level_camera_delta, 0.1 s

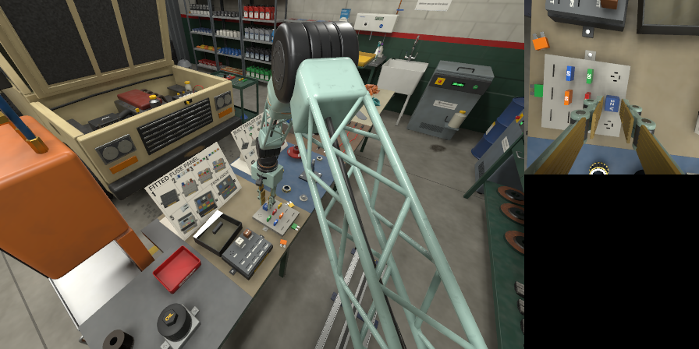R 22 802 684, 0 100 0, -81 0 59, 35. Camera 871, 0 67 75, 100 0 0

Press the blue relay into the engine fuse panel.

R500514501500500500500
